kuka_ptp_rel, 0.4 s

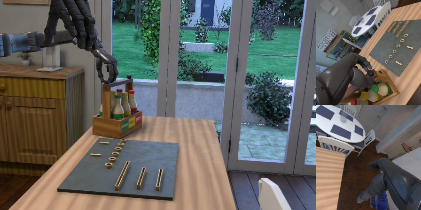R joints 114 38 -79 70 -111 95 -133, 594 -287 461, 0 0 -100, 94 -34 0, 96, tips 15 -12 123, 21 106 124, 4 106 125, -13 107 122, -28 104 102. L joints 95 99 -83 108 95 -61 -7, 386 484 261, 3 2 -100, -96 26 -2, 24, tips 15 -27 125, 23 -66 125, 6 -66 126, -10 -41 65, -21 -39 58. Torso joints 322. Base. Camera 898 -899 494, -19 96 -23, 98 21 4

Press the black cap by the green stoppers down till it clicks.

L: PTP_REL {A1 0.74, A2 -2.05, A3 2.20, A4 -2.30, A5 1.35, A6 -3.65, A7 0.26}
L: GRIP(24.1)
L: SET_little({little_x -0.4, little_y -0.1, little_z 1.0})
